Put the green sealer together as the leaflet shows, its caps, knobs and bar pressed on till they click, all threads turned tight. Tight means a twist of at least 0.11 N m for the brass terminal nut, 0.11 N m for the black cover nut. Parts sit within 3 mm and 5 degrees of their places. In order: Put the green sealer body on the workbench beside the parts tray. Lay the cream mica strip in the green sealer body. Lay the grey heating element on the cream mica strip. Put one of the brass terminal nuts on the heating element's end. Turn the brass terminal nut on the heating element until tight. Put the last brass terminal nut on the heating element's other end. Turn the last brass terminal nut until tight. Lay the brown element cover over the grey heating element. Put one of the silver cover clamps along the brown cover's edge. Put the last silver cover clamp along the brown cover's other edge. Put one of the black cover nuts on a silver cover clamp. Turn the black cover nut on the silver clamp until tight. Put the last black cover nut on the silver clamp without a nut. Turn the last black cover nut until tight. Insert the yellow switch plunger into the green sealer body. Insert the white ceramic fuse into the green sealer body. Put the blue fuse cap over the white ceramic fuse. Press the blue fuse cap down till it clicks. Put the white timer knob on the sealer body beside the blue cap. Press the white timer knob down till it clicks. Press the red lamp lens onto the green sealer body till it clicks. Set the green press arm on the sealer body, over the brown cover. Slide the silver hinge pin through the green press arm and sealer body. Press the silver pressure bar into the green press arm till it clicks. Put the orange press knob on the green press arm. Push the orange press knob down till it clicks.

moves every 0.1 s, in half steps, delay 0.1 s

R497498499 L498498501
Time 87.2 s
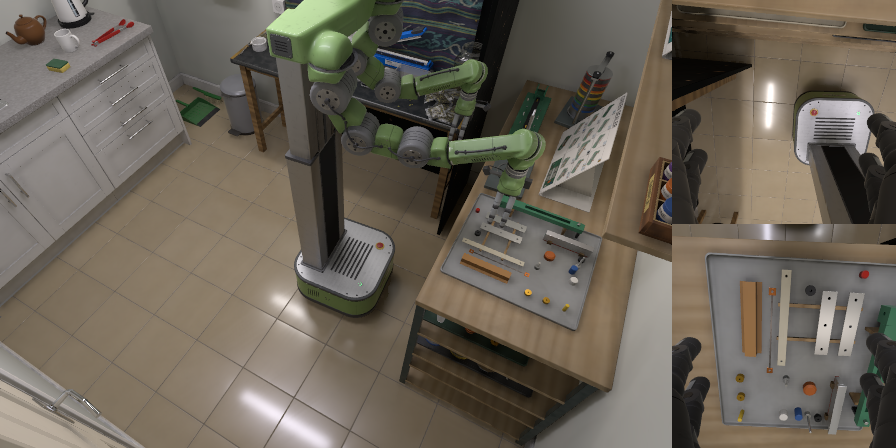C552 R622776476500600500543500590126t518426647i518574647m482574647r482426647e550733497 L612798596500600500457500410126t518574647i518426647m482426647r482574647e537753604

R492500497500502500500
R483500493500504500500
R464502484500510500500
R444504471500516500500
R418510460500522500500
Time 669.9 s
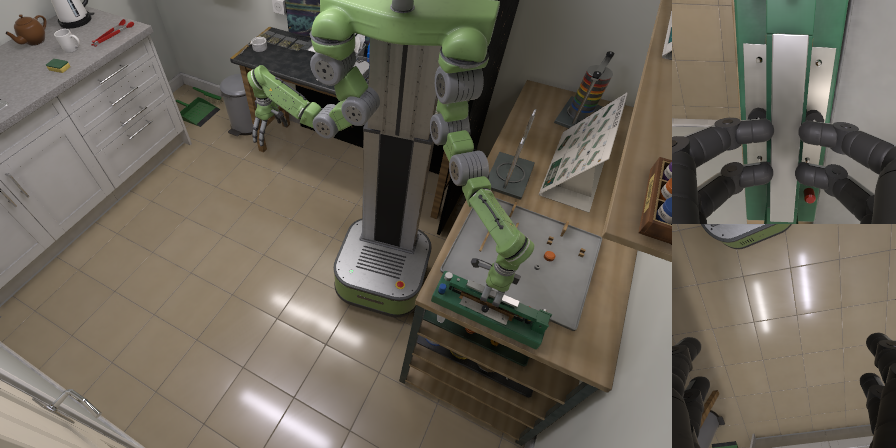C552 R419804604500600500440500420126t518426647i518574647m482574647r482426647e483764568 L609812415501600500548499588016t518517629i518485630m482484630r482517630e592749490

L501500502
hold
hold
L501504502t500488493i501520487m501520487r501478486e500492500
L501512502t500480487i501529476m501530476r501469475
L501522502t501476482i501534469m501534469r501464467
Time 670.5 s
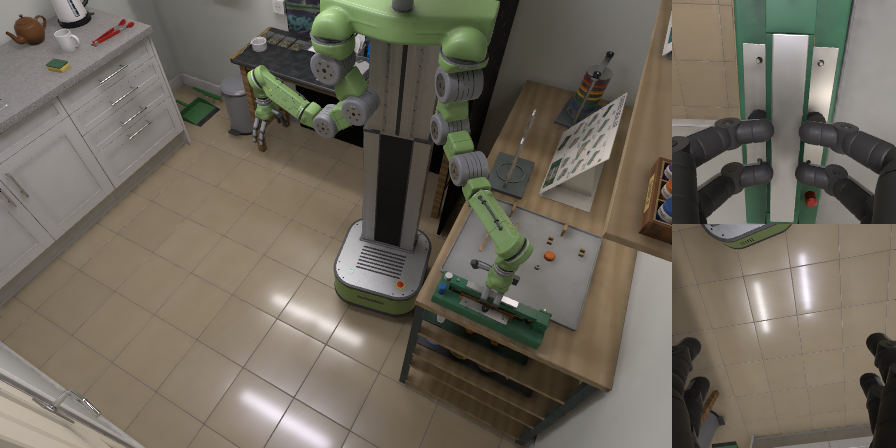C552 R418804604500600500440500420126t518426647i518574647m482574647r482426647e483763568 L609812415501600500548500588017t517518629i518485629m482484630r482517630e592748490

L501532502t501475481i501535467m501536467r501463465
L502540504501500502500t502474481
L501546502m500536466
L501546502
L501542502t501476482i500535469m500535468r500464468
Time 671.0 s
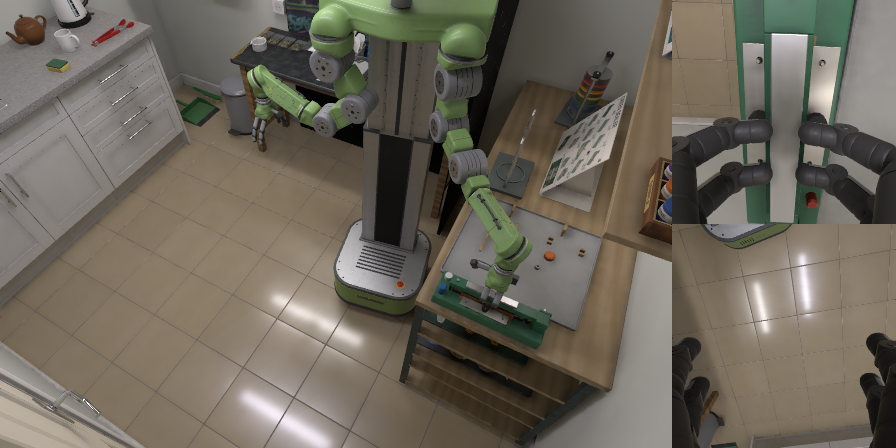C552 R418805605500600499440500420126t518426647i518574647m482574647r482426647e483763568 L609813415501600498548502588017t518517628i518484629m482484629r482517629e592749490

L501528502t501478485i500533473m500533472r500466472
L501514502t501480487i500531477m500531476r500468476
L501504502t501482489i500528480m500529479r500470479
L501496502t501484490i500526482m500526482r500473481
L501494502t501486491i500522485m500523485r500476484
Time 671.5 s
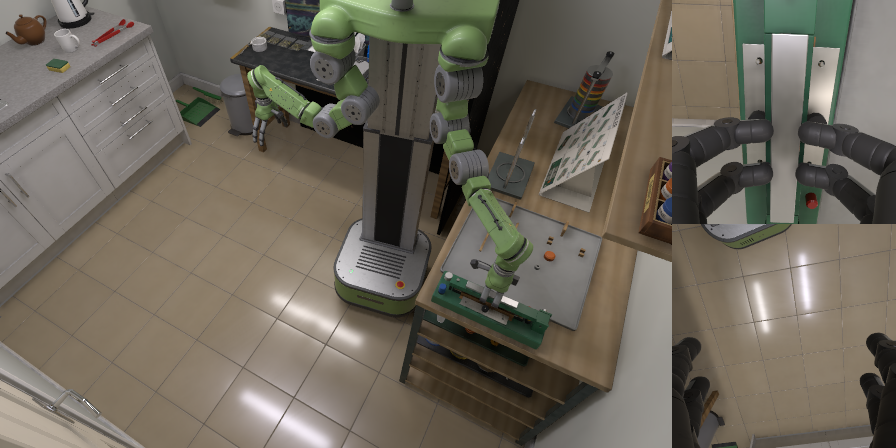C552 R419804604500600500440500420126t518426647i518574647m482574647r482426647e483764568 L609813415500600500548500588016t517517629i518485629m482484630r482517630e592748490

L501492502t501490493i500518489m500518488r500480488
Lt500492495i500513492m500514492r500485491
Lt500490493i500517489m500518489r500481488
L501494502t500487492i500520487m500520486r500478485
Lt500486491i500522485m500522485r500476484
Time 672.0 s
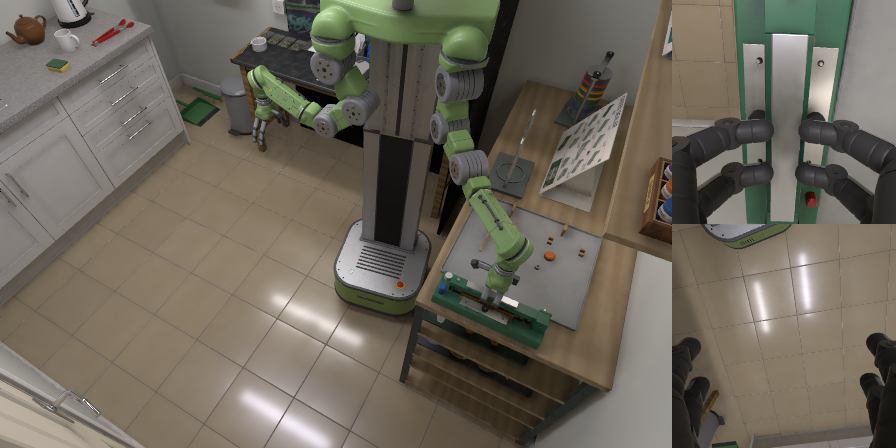C552 R419804604500600500440500420126t518426647i518574647m482574647r482426647e483763568 L609812415500600500548500588016t519517629i518485630m482485630r482517630e592748490

Lt499485490i500523484m500523483r500475482
L502496504m500524483
L503496505t500484489i500525482m500525481r500473480
L503498505t501479485i500530475m500531474r500468473
L502500504t501476482i500533470m500534469r500465468
Lt500475481i500535468m500535467r500464466
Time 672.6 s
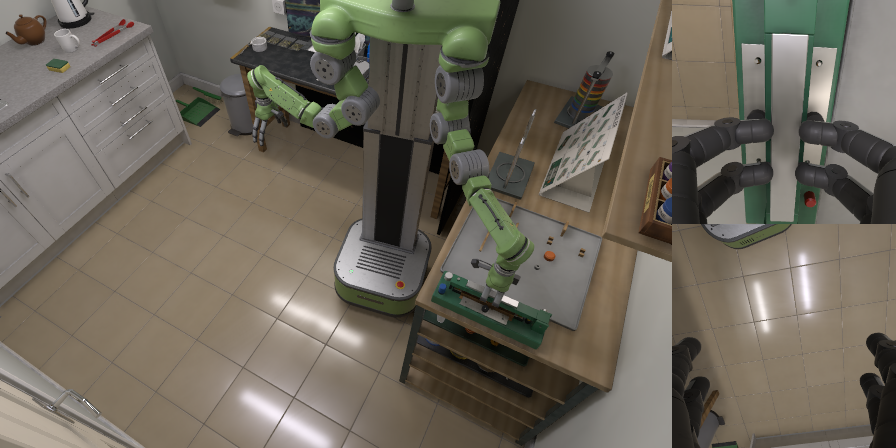C552 R419804604500600500440500420126t518426647i518574647m482574647r482426647e483763568 L609812416500600500548500588017t519517630i518485630m482484630r482517630e592748491

L501498502t500477482i500534469m500534469r500465468
Lt500479484i500532473m500532473r500467472
Lt500482487i500529478m500529478r500471477
L501498502t500487492i500522486m500522486r500478485
Lt500495497i500508496m500508496r500491496
Lt500501500i500500501m500500501r500499500
Lt500502500i500499500m500499500r500501500
Lt500502500i500498500m500498500r500502500
Lt500503500i500497500m500497500r500503500
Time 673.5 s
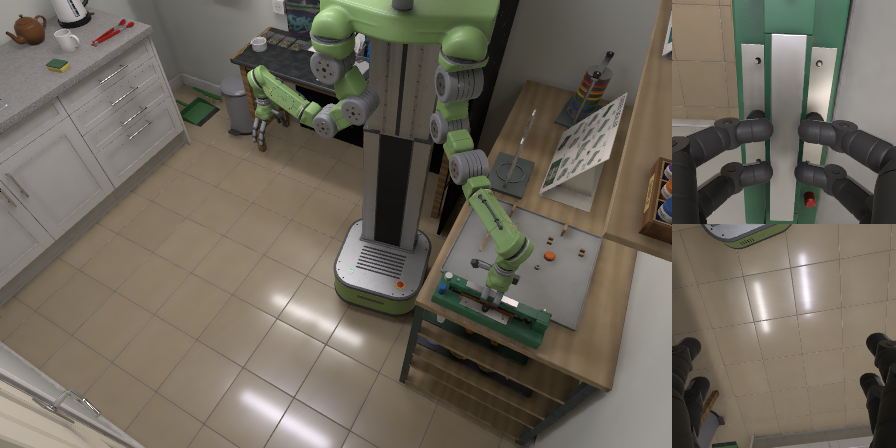C552 R419804604500600500440500420126t518426647i518574647m482574647r482426647e483763568 L609812416500600500548500588017t519518630i518484631m482484631r482516631e592748491

Lt500504500i500495500m500495500r500505500
hold
hold
hold
Lt500500501
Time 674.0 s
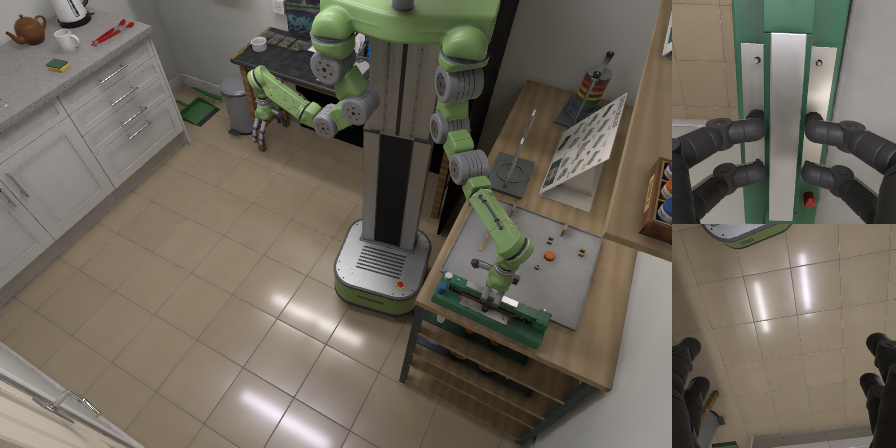C552 R419804604500600500440500420126t518426647i518574647m482574647r482426647e483763568 L609812416500600500548500588027t519522631i518479631m482479631r482522631e592748491

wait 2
L502492504
L505484506500496500500t500501500i500499500m500499500
L515478513500488500500
L527476525500480500500t500502500i500497500m500497500r500502500
L549484541500466500500t500502500
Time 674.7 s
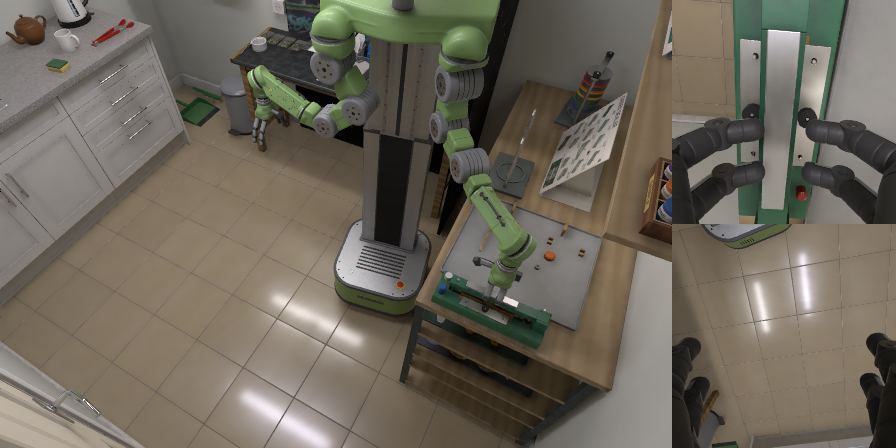C552 R419804604500600500440500420126t518426647i518574647m482574647r482426647e483763568 L612809418500600500541500591029t519523631i518478631m482477631r482522631e593747493

L567498556500452500500r500502500
L583516566500440500500t500503500i500497500m500497500r500504500
L592528576500434500500t500502500i500498500m500498500r500502500
L598536579500430500500t500504500i500495500m500496500r500505500
L599538581500428500500t500501500i500498500m500499500r500502500
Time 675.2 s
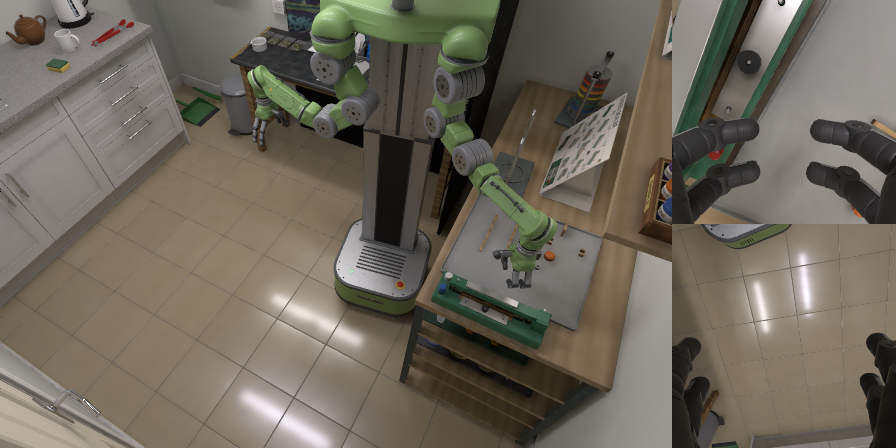C552 R419804604500600500440500420126t518426647i518574647m482574647r482426647e483763568 L634813435500600499489501599037t519526631i518474631m482474631r482526631e598749504

L599540581502428499500t500504500i500496500m500496500r500504500
L599542581502428499500
L600542578502428499500
L598540579499428498500
L595538576499430498500
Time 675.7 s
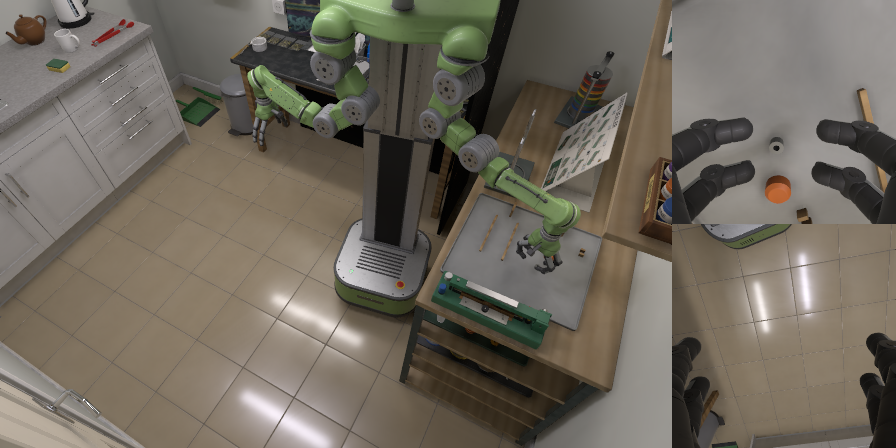C552 R419804604500600500440500420126t518426647i518574647m482574647r482426647e483763568 L659824456499600500430500572044t519530631i518470631m482470631r482530631e605752510

L588536573501436497500
L576530561502446499500
L558524547501456497500
L540516532501470497500
L522510518499484498500
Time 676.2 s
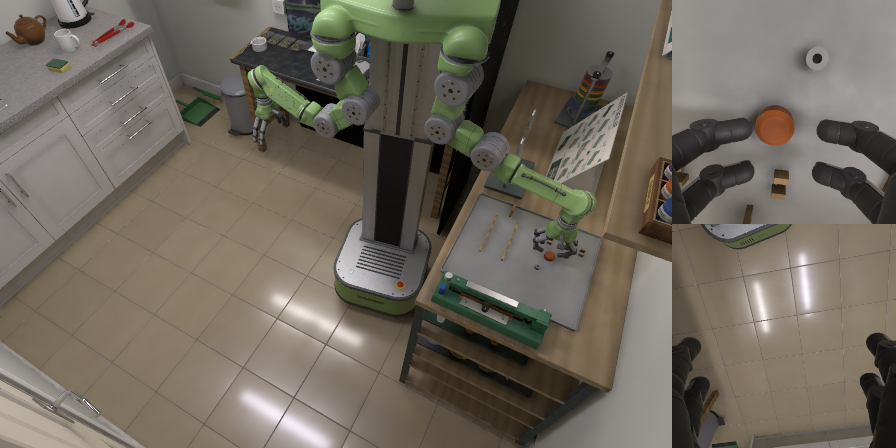C552 R419804604500600500440500420126t518426647i518574647m482574647r482426647e483763568 L677832471499600500406500534044t519530631i518470631m482470631r482530631e614753512

L511502508499492498500
hold
hold
hold
hold
hold
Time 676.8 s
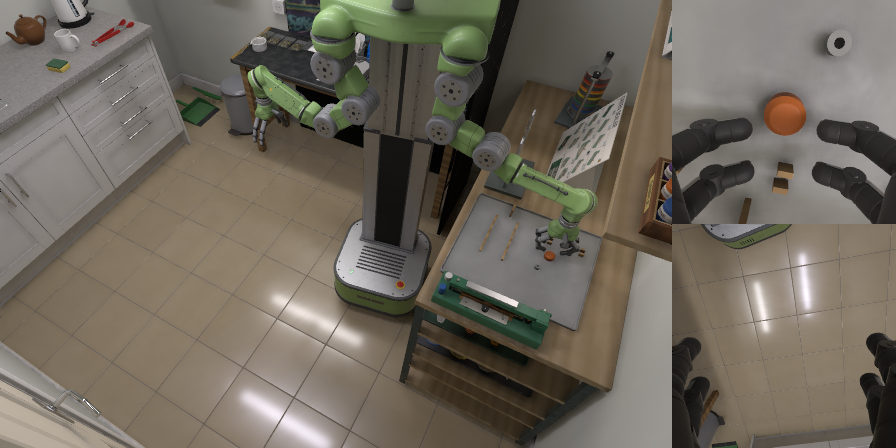C552 R419804604500600500440500420126t518426647i518574647m482574647r482426647e483763568 L678832471500600500405500531044t519530631i518470631m482470631r482530631e615753512

L499500498
hold
L497498499
hold
hold
L500504500
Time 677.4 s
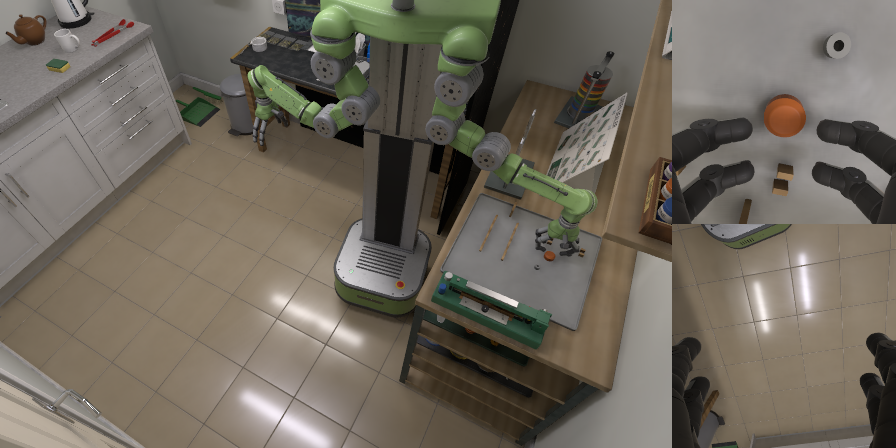C552 R419804604500600500440500420126t518426647i518574647m482574647r482426647e483763568 L678832471500600500405500531044t519530631i518470631m482470631r482530631e615753512

L500510500
L499516503
L499520503
L499522503
L500518500
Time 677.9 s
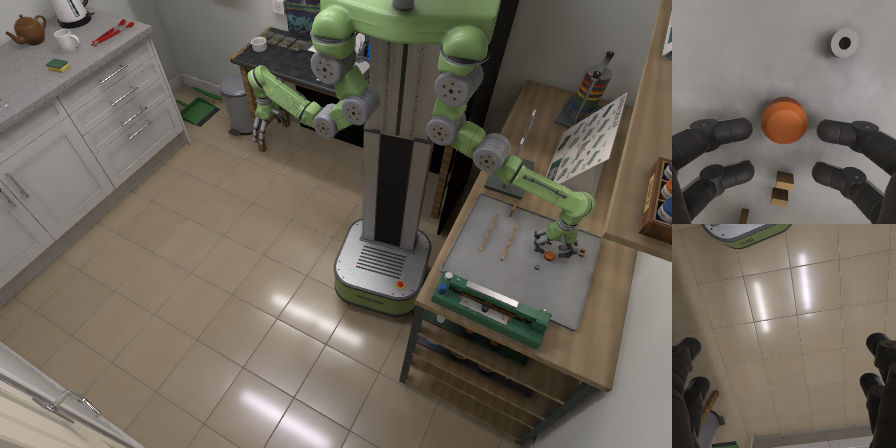C552 R419804604500600500440500420126t518426647i518574647m482574647r482426647e483763568 L678836471500600500405500531044t519530631i518470631m482470631r482530631e615754512

L498514501
L498508501
L498504501
hold
hold
